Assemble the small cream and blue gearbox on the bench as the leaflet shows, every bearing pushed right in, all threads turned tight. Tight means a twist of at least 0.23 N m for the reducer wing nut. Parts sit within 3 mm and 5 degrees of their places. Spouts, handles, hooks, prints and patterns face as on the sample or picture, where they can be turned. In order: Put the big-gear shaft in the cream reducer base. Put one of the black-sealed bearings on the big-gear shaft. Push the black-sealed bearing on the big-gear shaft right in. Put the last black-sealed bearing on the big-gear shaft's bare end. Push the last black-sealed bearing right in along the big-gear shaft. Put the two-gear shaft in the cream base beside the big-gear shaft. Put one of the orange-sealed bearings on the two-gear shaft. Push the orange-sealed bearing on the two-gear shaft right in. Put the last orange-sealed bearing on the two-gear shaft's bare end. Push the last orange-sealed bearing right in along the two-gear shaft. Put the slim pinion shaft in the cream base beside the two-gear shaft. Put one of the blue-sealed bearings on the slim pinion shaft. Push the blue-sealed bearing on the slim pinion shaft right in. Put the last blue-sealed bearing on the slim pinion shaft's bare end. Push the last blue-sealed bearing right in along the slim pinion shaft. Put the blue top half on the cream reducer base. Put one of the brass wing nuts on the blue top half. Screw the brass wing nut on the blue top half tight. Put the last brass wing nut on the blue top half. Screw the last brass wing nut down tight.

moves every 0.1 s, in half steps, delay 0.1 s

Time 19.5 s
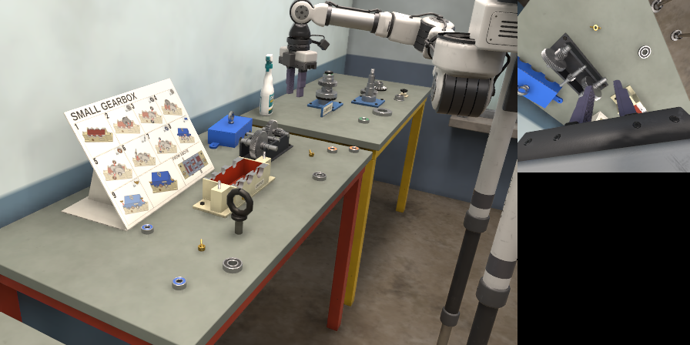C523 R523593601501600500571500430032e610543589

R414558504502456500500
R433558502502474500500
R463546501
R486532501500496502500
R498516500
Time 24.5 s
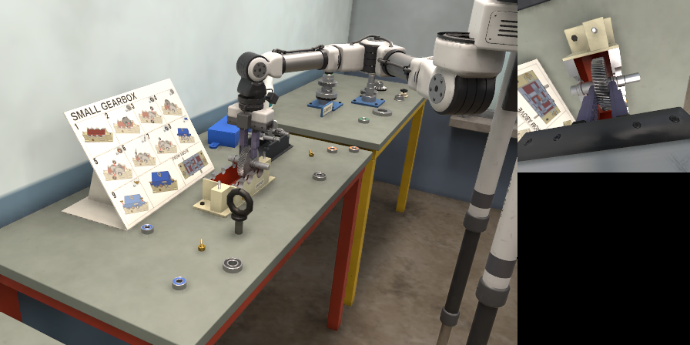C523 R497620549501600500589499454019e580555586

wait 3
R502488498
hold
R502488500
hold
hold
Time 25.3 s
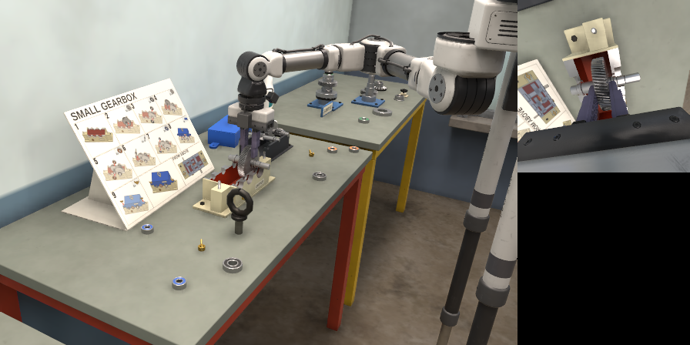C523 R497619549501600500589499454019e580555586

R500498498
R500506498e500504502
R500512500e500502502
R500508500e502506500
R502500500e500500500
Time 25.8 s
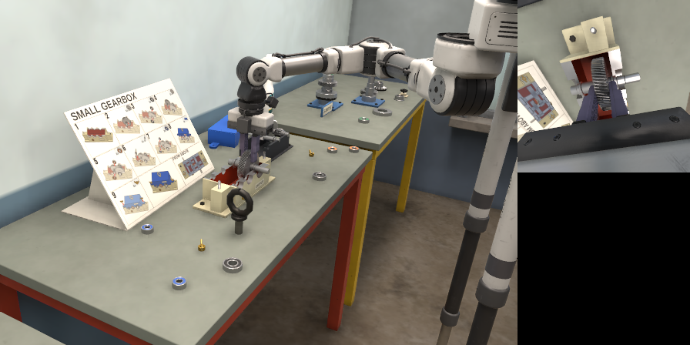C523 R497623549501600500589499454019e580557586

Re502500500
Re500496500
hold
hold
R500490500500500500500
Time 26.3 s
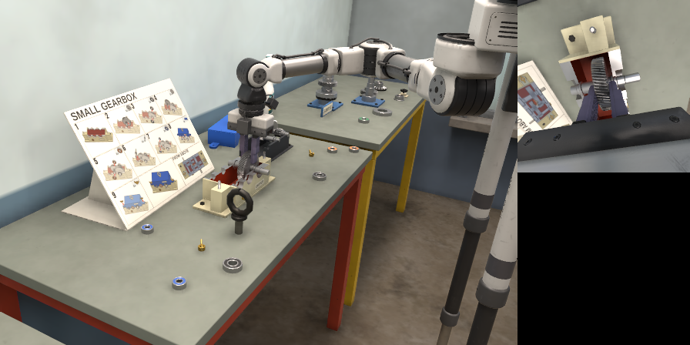C523 R497623549501600500589499454019e580557586

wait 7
R500490500500500500535
R502500500
R502502498
hold
hold
hold
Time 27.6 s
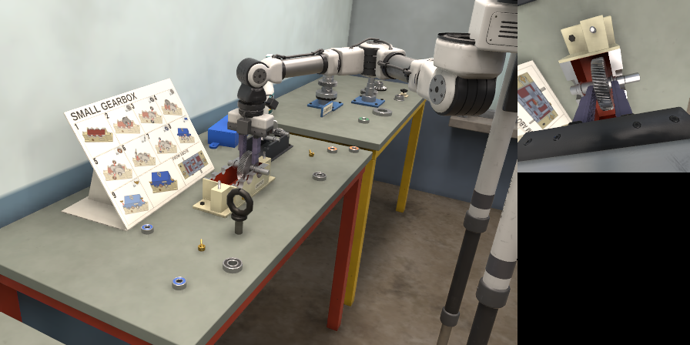C523 R497623549501600500589499454040e580557586

hold
hold
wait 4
R500498500
R500492500
R500482500
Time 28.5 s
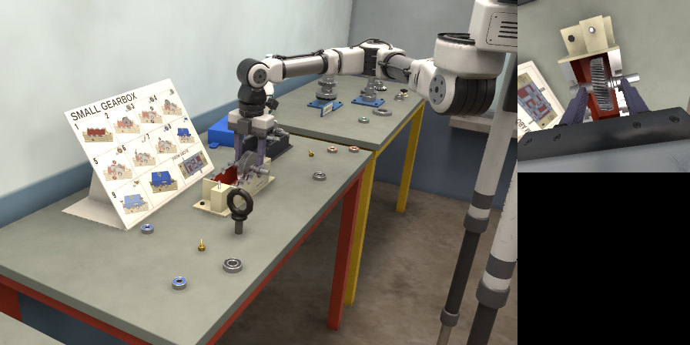C523 R498623549501600500589499454054e580557586

R500468500
R500456500
R508450503
R517452507500498500500e518470503
R544472516500480500500e547482511
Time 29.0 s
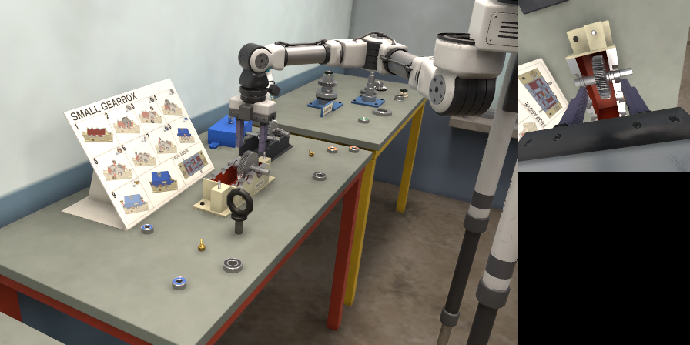C523 R500611550500600500590500456054e582552587

R576500530500456500500e579498515
R596522540500436500500e605514515
R604536544500422500500e614522509
R604540544500416500500e616520501
R604546542500414498500e615520495
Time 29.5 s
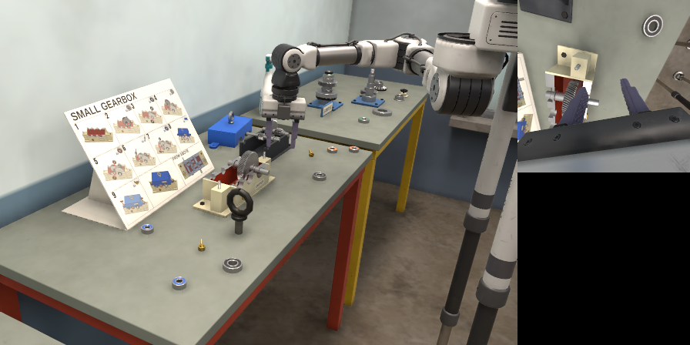C523 R524617560500600500599500512054e610555589

R602548541500414498500e612514486
R600552541500414498500
R589552537500428500500
R572556530498450500500
R545550519500472500500e546512482
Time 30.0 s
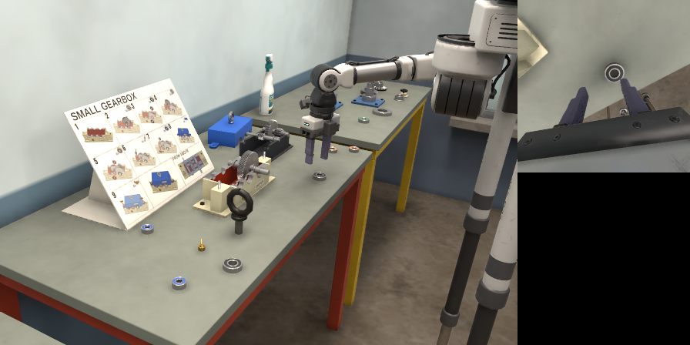C523 R548631570500600499569501572054e638560583

R519538510
R506524503
hold
hold
hold
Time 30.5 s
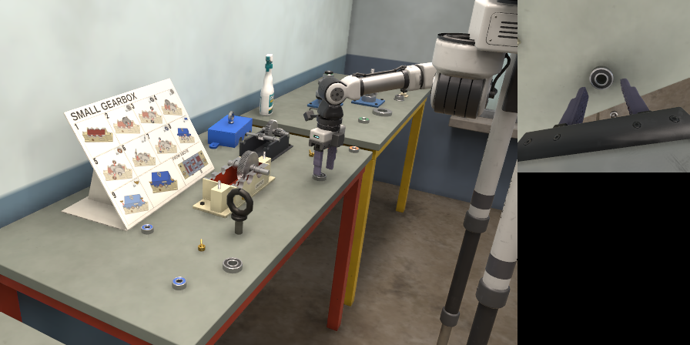C523 R551637571500600500566500575054e640562582

hold
R498500500
hold
R498500502
hold
hold
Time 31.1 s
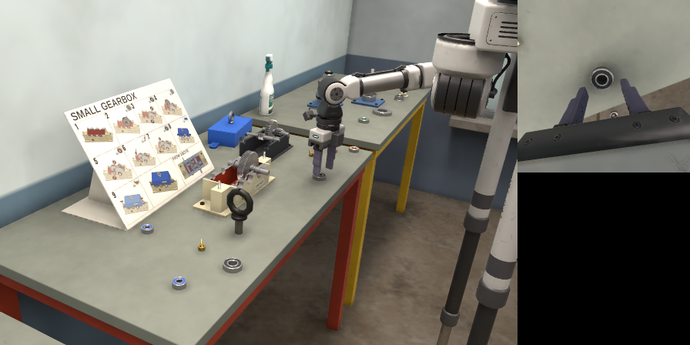C523 R550637572500600500566500575054e639562583

R500502500
R498510498
R498518498
R498522500
R500520500
R500512500
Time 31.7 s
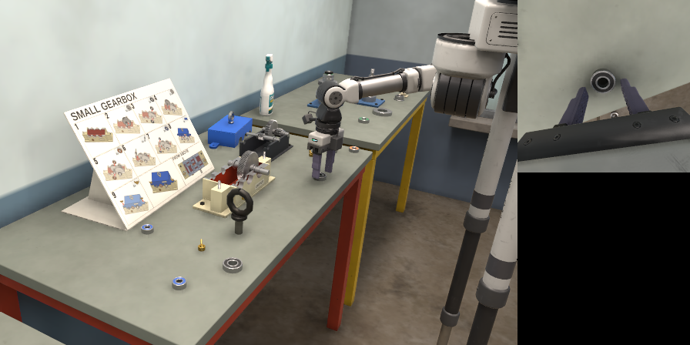C523 R550641571500600500566500575054e639564583

R500504500
hold
hold
R500500500500500500497
R500500500500500500496
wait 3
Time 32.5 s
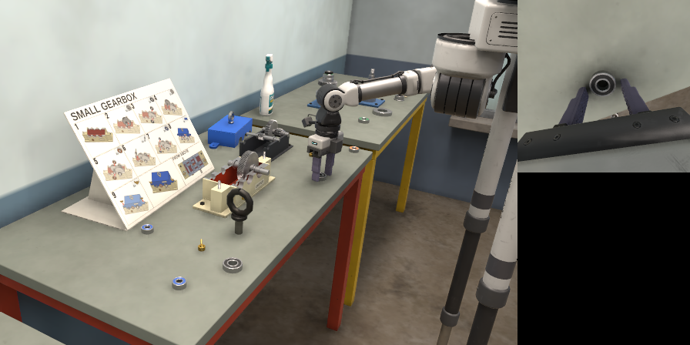C523 R550642571500600500566500575050e639564583

R500500500500500500497
hold
R500500500500500500497
hold
R500500500500500500497
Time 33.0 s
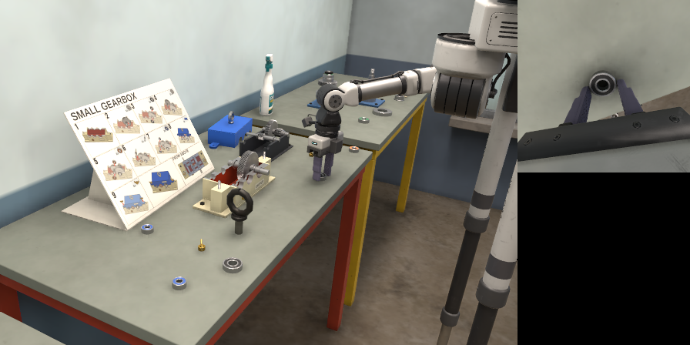C523 R550642571500600500566500575044e639564583

hold
R500500500500500500497
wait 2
R500494500
R500484500
R494470497
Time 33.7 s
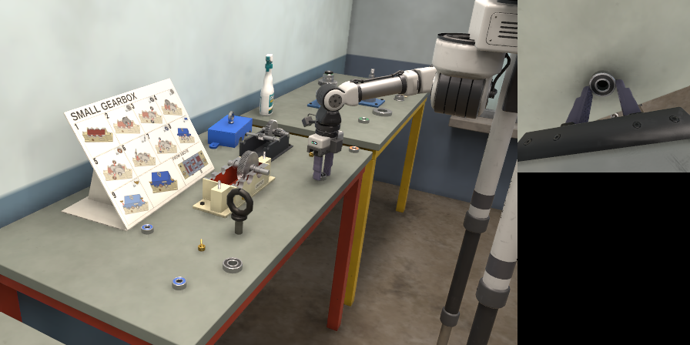C523 R550639571500600500566500575040e639564583

R482456489500498500500
R461446479500492500500
R435444468500486500500
R416446458500482500500e404476527
R407452450500480500500e392474525
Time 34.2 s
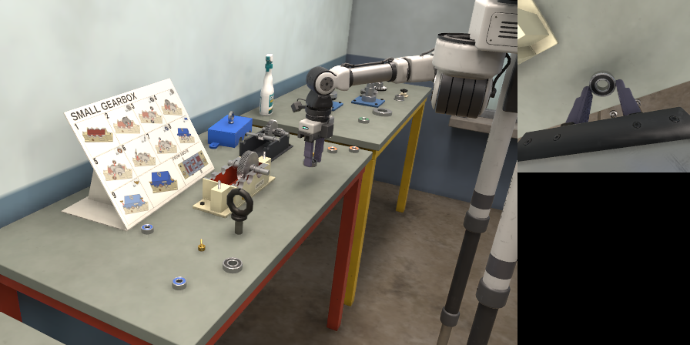C523 R537627565500600500559500581040e625558587

R407460450500480500500
R409470453500482500500
R426488462500486500500
R450510474500492502500
R474524487
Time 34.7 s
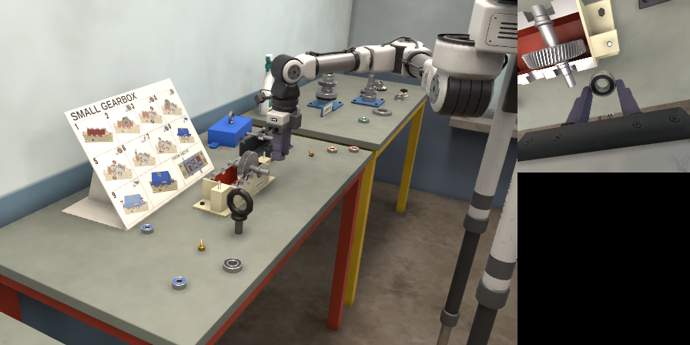C523 R516622553500600500546500589040e600556589

R491526496
R500522500
R504518499
R504518499
R500522500
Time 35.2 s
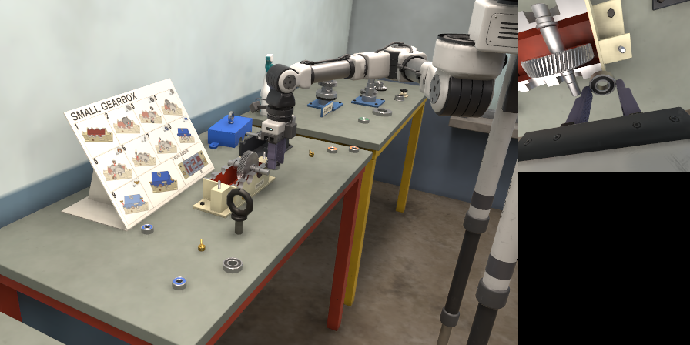C523 R516628552500600500546500589040e599560589

R495520503e494502499
R491516506
R491512506
R491508504
R500500500
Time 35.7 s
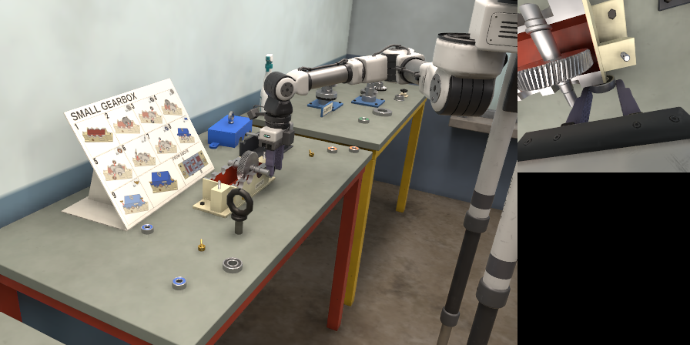C523 R514632553500600500546500589039e597561589

R516490493
R529482485
R532480480
R523484476
R505492470
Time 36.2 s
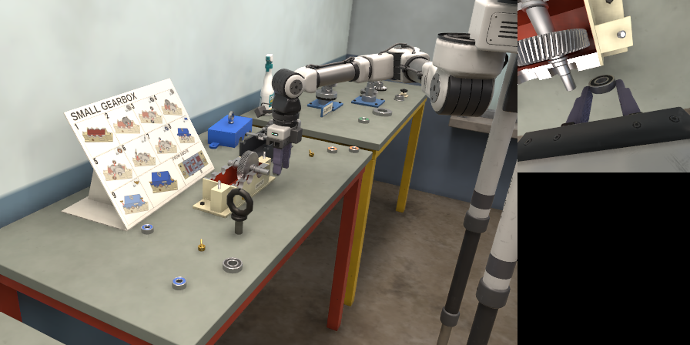C523 R520628548499600500547500588039e602560589

R488496463
R477500457
R476500463
R482500474
R488500486
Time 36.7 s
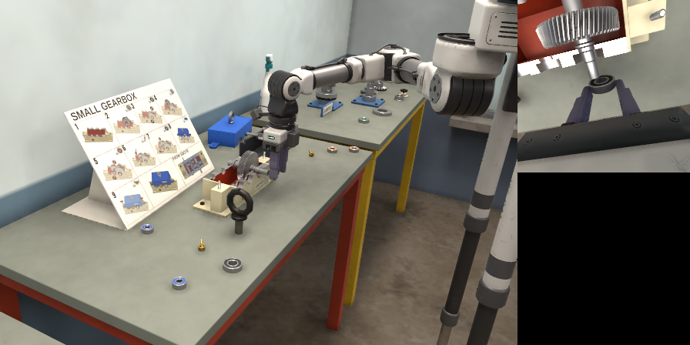C523 R516628540500600500547500589039e593561589

hold
hold
hold
R500498500500500500490
R500498502500500498490
R497498504500500498490
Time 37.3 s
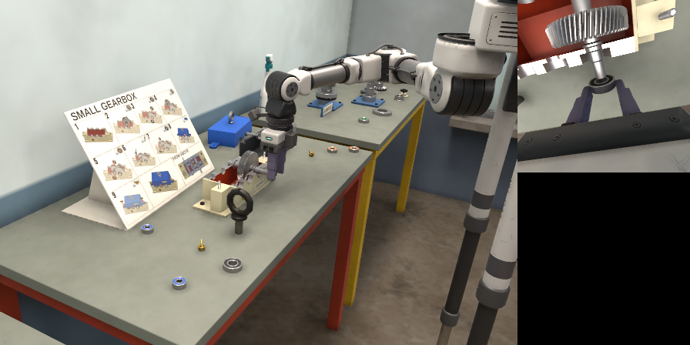C523 R515628539500600500546500589039e591561588

R493498505
R489498506e492496499
R489500506e492496499
R486500508e490496498
R484500509e490500498
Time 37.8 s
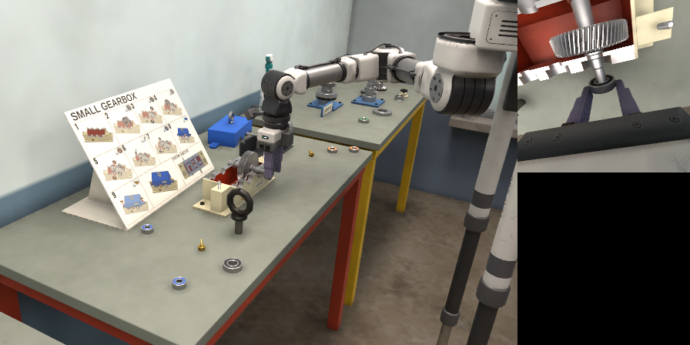C523 R512628541501600500546500589038e589560588

R482498509e490500498
R482498509500500502500e492500499
R484498509503500507500e498496500
R484496509506500511500
R482494511508500514500
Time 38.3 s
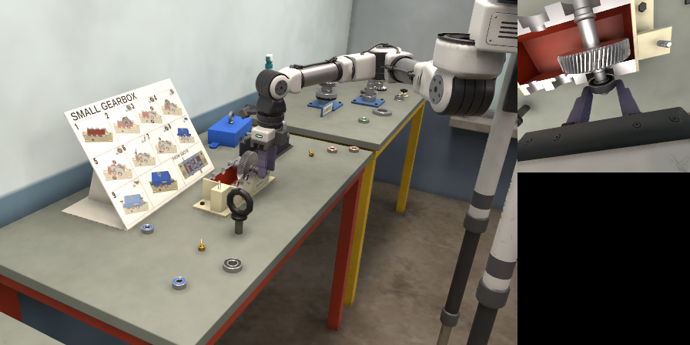C523 R509628543498600501546500589038e588560588

R475492514507500516500
R473492515506500513500
R472492517506500511500
R475494514
hold
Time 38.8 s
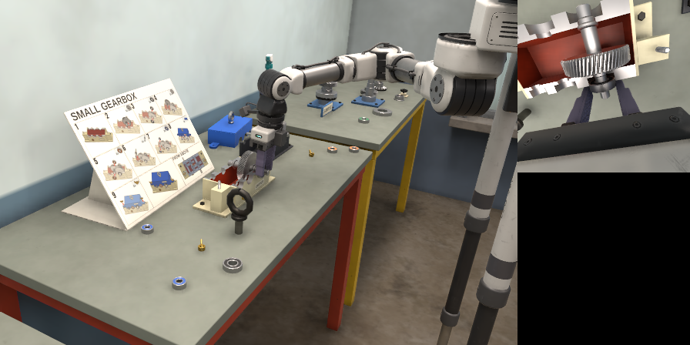C523 R507628543495600503546499589038e588560588

R475492514504500511500
hold
R477494514504500511510
R482494511502500509506
R488496508503500507500
R493498507503500505500
R497498508502500502500
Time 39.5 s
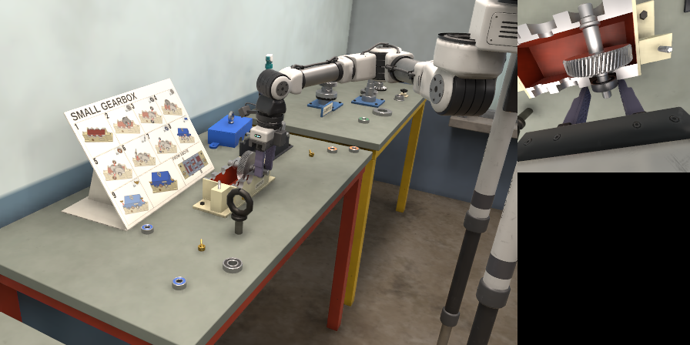C523 R507628543495600503546500589045e588560588

R499500506502500500500
R501500504
R510502500505500507500
R515504495504500509500
R514502492503500507500
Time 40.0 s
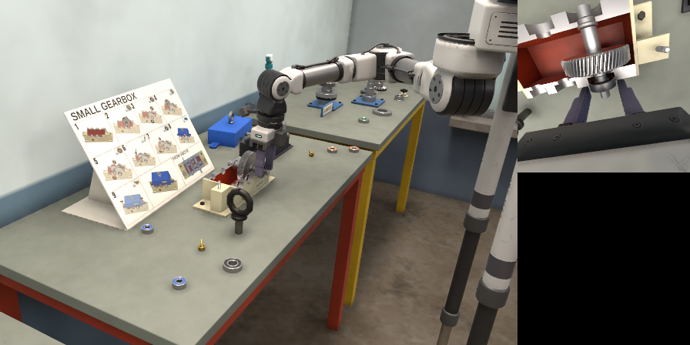C523 R508628543493600504547500588044e591560588

hold
hold
hold
R498502500500498500473
hold
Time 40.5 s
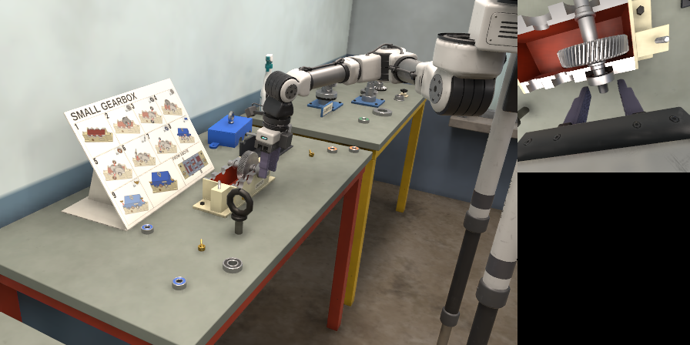C523 R509628542491599505546500589044e591561588

hold
hold
R498500502
hold
R493500505
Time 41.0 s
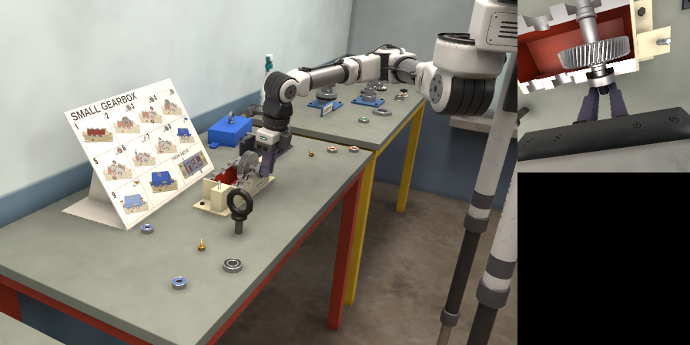C523 R509628542491599505546500589017e591561588

R489498506
R482498509
R477500512
R475500516
R472498517
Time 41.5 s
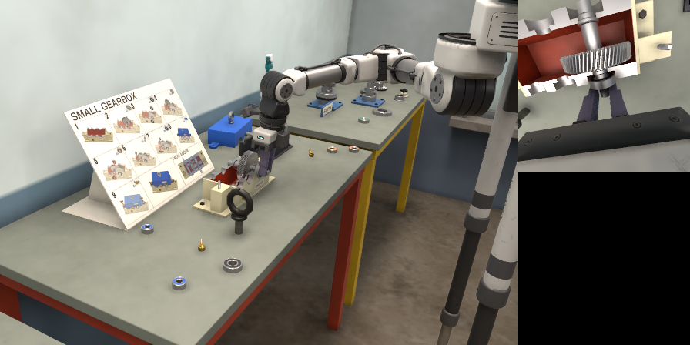C523 R507628543493600504546500589018e589561588

R472498517
R468498519
hold
hold
R486500510e508494501
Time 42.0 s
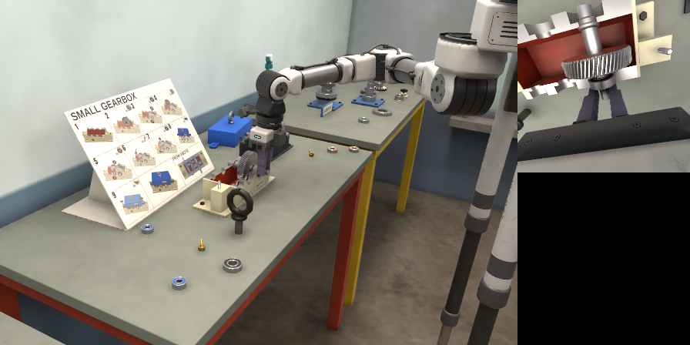C523 R507628543496600502546500589018e587561588

R504500501e520492504
R506500499
hold
hold
hold
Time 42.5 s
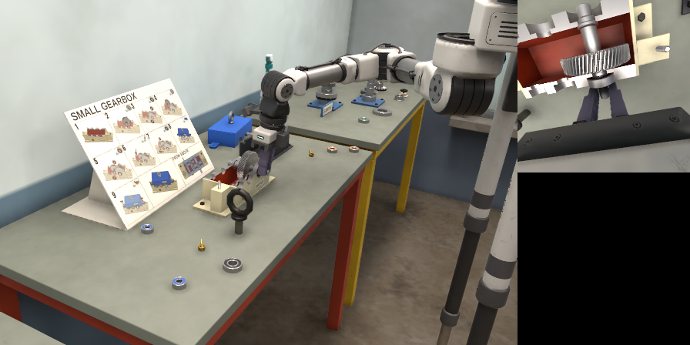C523 R508628543491600505546500589017e590560588

hold
hold
R502500498
hold
hold
hold
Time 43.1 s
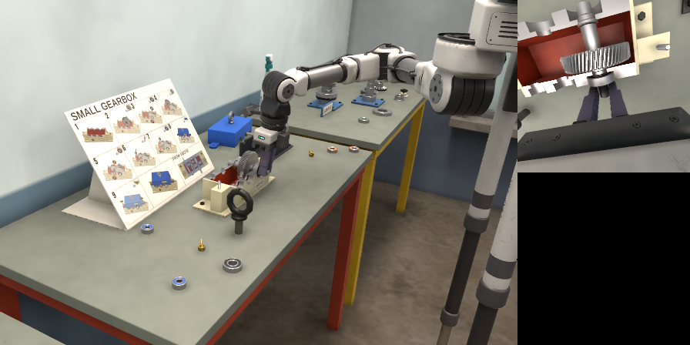C523 R508628543491599505546500589017e590560588

R502488498500500500536
R505474497
R510460492
R516452481
R529458451
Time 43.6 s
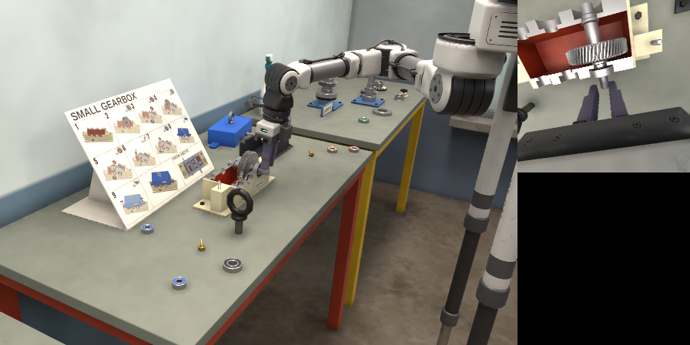C523 R510620541491599505546500589032e591557589

R542472418498502498500
R542486396499502496500e455488492
R531496386499500496500e430490485
R516500381497500495500e407500475
R502500380497502495500e389504461
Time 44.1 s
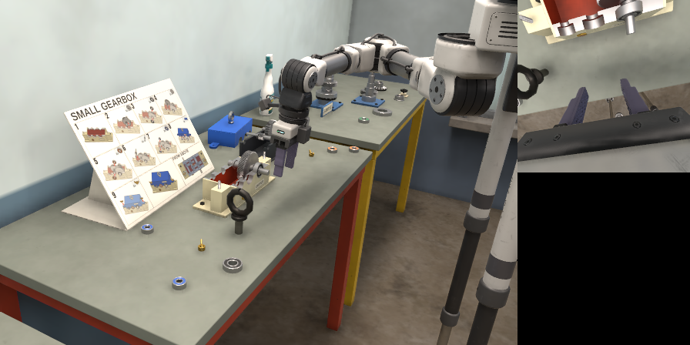C523 R519616514493600504547500588053e577554585

R486500379497502495500e378508447
R475502380e378510435
R467504382496500497500e382508425
R458508386497500495500e393508419
R444516394497500495500e404516413
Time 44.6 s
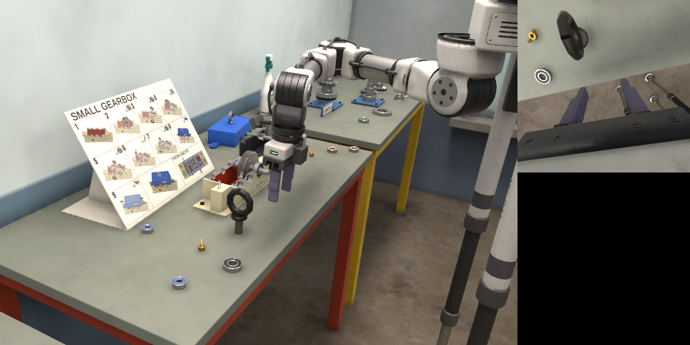C523 R512617482497600502548499588053e545556566

R435526403496502497500e418520414
R424538415e432524416
R420550428496500497500e447530425
R431558446
R446560464
